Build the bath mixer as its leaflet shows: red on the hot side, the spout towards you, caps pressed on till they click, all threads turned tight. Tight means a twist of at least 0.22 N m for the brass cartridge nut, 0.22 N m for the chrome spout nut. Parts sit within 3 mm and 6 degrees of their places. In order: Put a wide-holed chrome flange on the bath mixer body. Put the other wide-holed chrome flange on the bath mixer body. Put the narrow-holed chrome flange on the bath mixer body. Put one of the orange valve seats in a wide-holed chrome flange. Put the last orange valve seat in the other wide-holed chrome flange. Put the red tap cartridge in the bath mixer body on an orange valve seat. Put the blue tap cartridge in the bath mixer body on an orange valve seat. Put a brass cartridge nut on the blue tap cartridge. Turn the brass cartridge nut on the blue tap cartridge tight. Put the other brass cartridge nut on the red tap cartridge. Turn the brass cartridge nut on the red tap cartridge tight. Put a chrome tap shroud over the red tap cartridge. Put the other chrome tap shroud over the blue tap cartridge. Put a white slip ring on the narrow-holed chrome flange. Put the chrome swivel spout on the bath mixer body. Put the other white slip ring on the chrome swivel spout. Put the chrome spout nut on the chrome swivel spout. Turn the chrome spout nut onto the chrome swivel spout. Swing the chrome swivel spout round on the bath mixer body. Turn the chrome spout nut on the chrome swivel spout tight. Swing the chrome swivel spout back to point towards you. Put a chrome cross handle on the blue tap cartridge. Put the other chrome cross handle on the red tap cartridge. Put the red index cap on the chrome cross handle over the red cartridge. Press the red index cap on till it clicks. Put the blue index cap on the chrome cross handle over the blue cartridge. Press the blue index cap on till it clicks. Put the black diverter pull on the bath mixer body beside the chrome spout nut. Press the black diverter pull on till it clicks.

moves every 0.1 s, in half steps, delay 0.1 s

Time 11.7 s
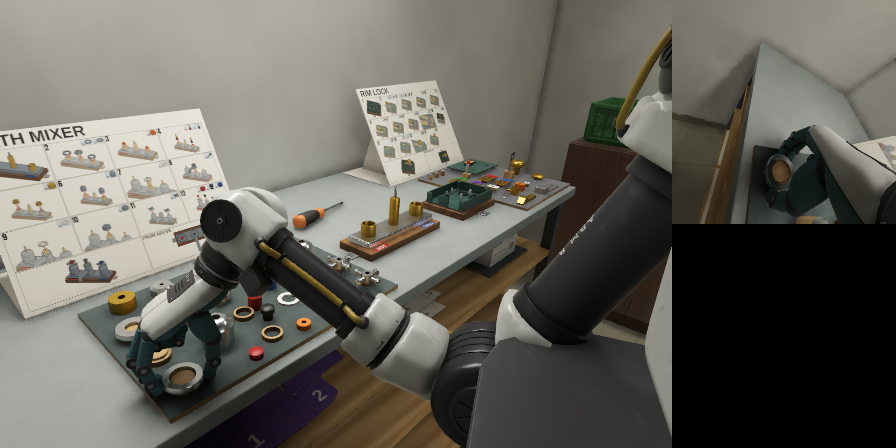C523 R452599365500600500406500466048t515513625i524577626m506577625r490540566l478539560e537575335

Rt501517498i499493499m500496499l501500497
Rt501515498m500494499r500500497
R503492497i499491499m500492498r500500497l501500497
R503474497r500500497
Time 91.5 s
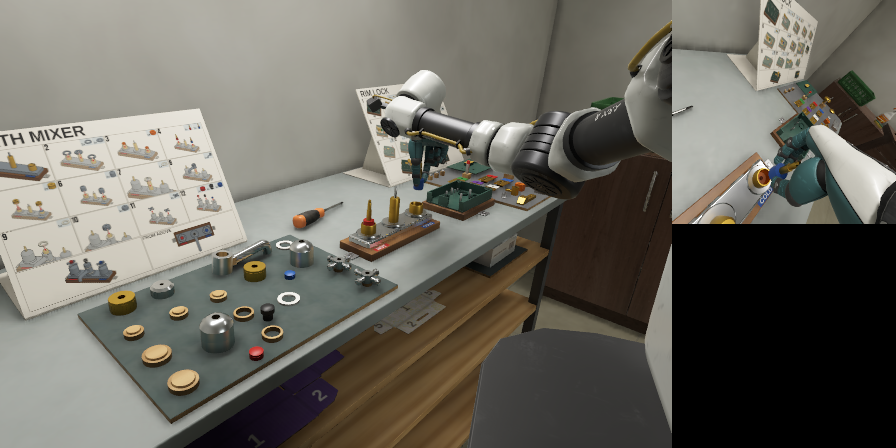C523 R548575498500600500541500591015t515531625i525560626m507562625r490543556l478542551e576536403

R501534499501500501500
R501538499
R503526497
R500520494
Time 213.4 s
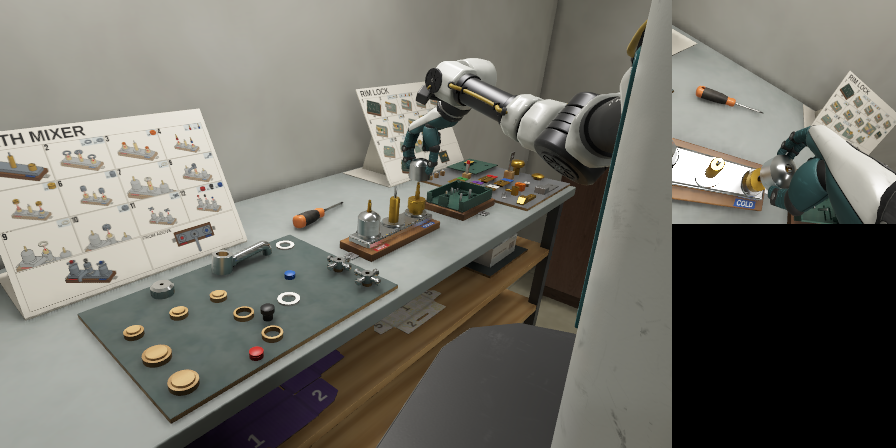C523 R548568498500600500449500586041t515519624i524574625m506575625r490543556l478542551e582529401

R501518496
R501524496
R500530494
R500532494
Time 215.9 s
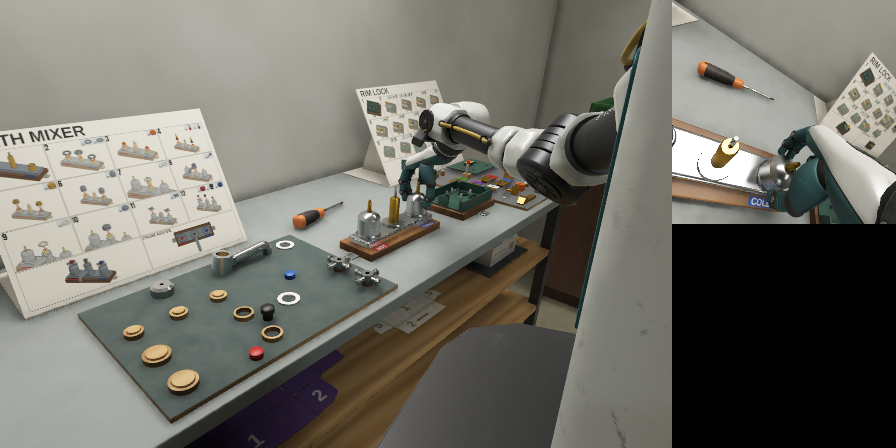C523 R549588498500600500449500586049t515515624i524579625m506579626r490540562l478539556e577536399

R500472494r500500502l500500501
R501448496r500500502
R499420493r500500502l501500501
R487408487t500505500i499495500m500495500
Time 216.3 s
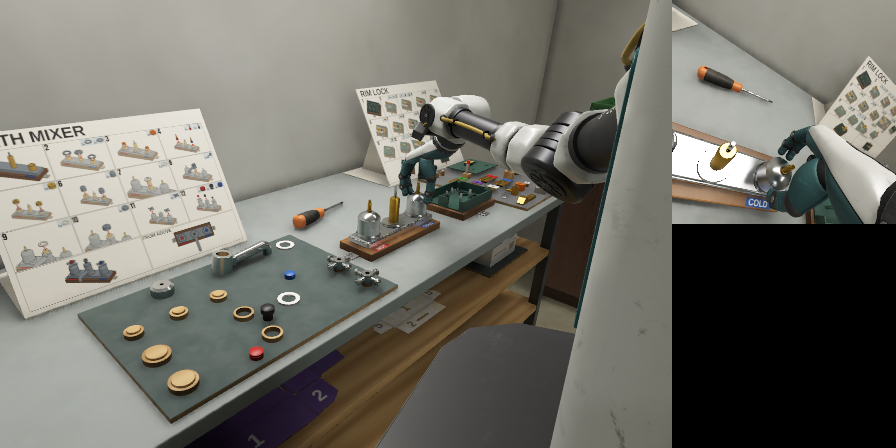C523 R548583499500600500449500586049t515515624i524579625m506579626r490540565l478540559e579535399

R456424476
R426456463t500505500i500495500m500494500
R405482456t500504500i500495500m500494500
R401496455t500504500i500495500
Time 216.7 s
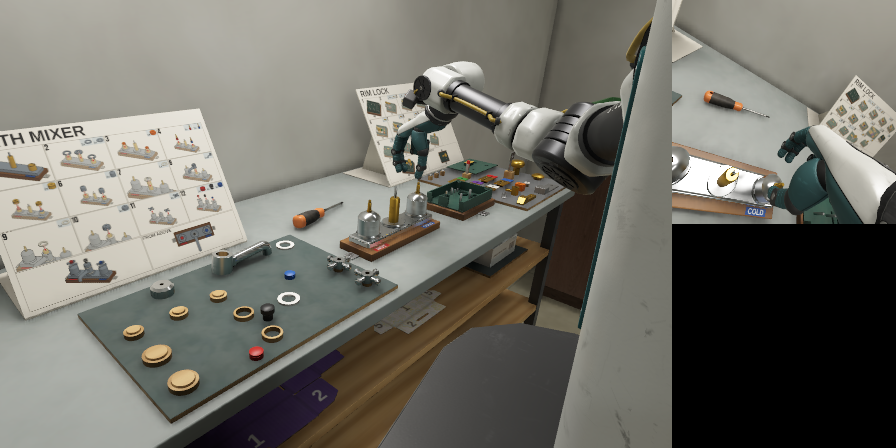C523 R540568494500600500449500586040t515519624i524574625m506574626r490540566l479540559e581533399

R399508454t500504500
R404516455i500499500m500498500
R405520456t500507499i500497500m500496499r500500498l500500499
R405522456t500501500i501500500m500500499r500500501l500499500
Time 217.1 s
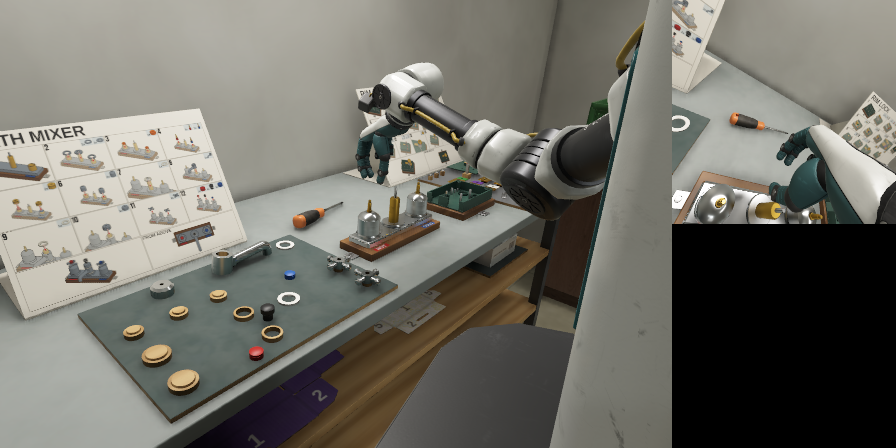C523 R519570486500600500450500586031t515523624i524569625m506569626r490540566l479540559e570542397

R407526455i500501500m500501500r500500501
R407530455i500501500r500500501l500500501
R408532456
R408532459
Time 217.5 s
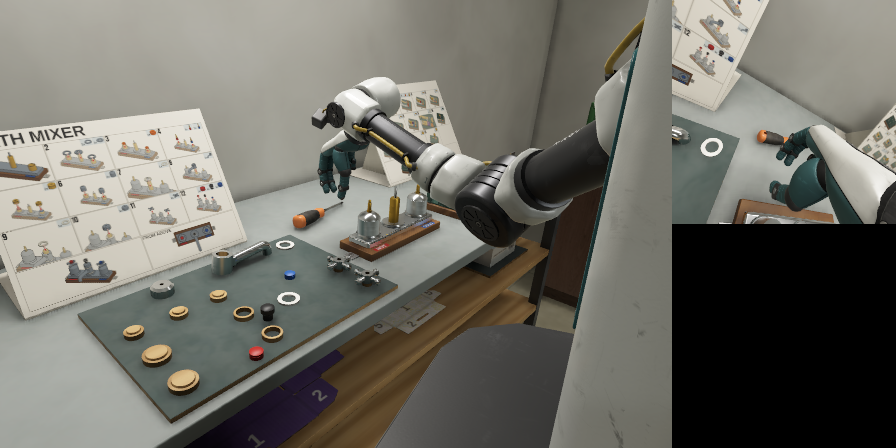C523 R499576477500600500450500586029t515525624i524569625m506569625r490540566l479539559e553549391

R415530461
R428528465
R443528472
R460528480
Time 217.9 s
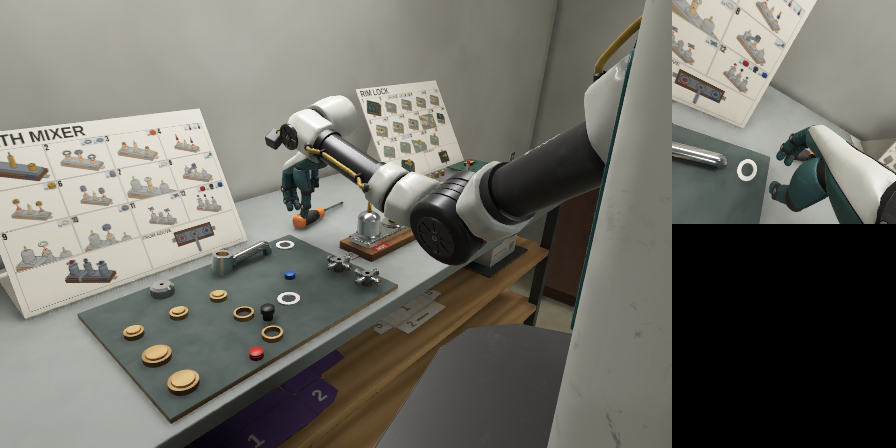C523 R480584469500600500449500586030t515524624i524569625m506569625r490540566l479539560e538552384

R480522489
R496518496
R503510497
hold
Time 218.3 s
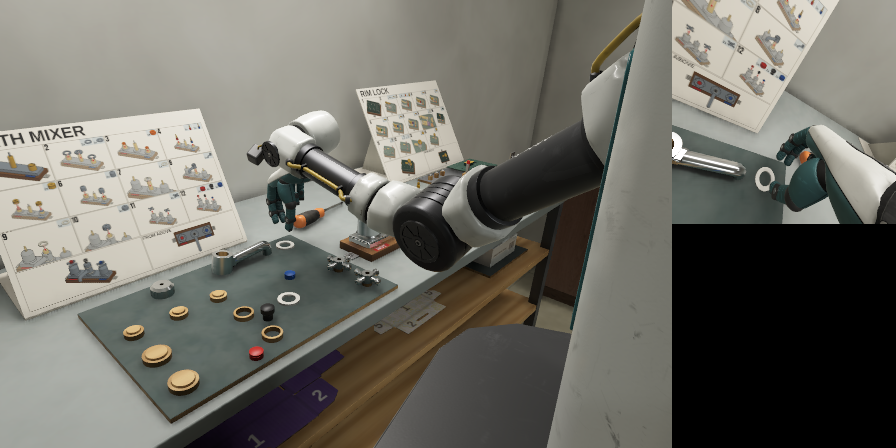C523 R475589467500600500449500586030t515524624i524569625m506569625r490540566l479539560e533552381

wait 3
R500496497
hold
hold
R500510497
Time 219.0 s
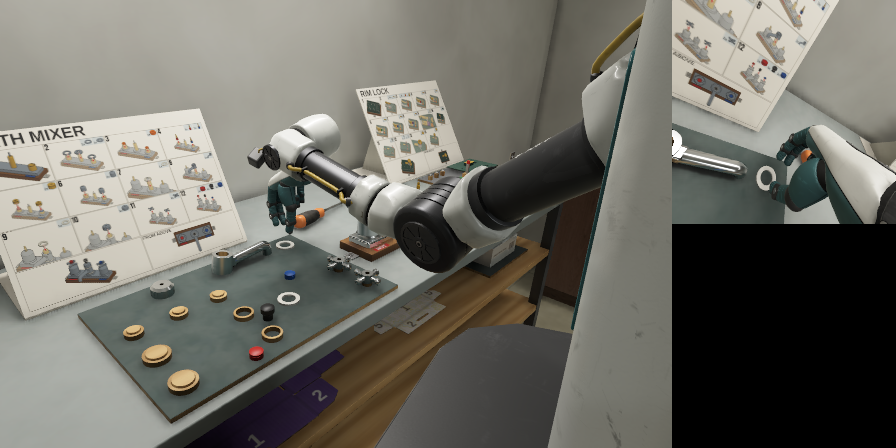C523 R475590467500600500449500586030t515524624i524569625m506569625r490540566l479539560e534553381

R499526496
R500536494
R500534497
R501526499
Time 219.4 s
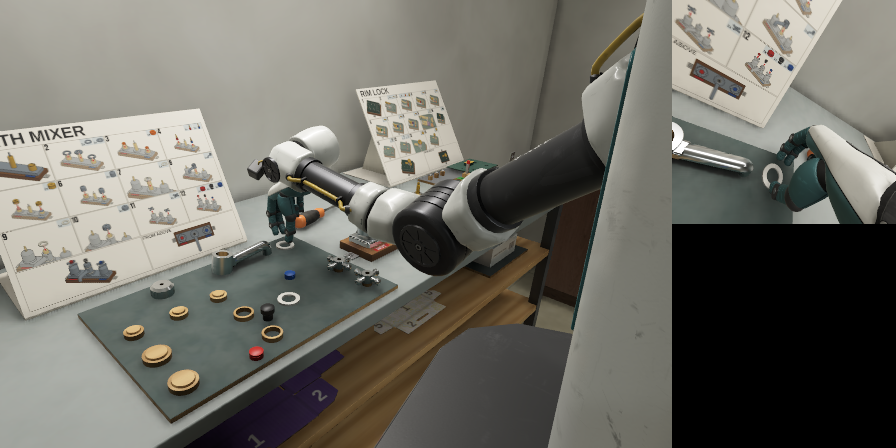C523 R475596467500600500449500586030t515524624i524569625m506569625r490540566l479539560e533553380

R503516497
R501506496
hold
hold
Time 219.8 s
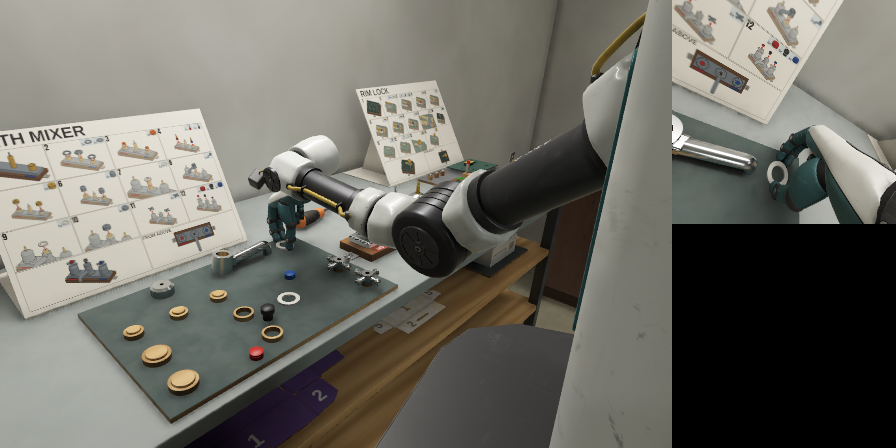C523 R475599467500600500449500586030t515525624i524569625m506569625r490540566l479539560e533554380

R501502499
hold
hold
R503496497
R503492497t500505500i500495500m500495500
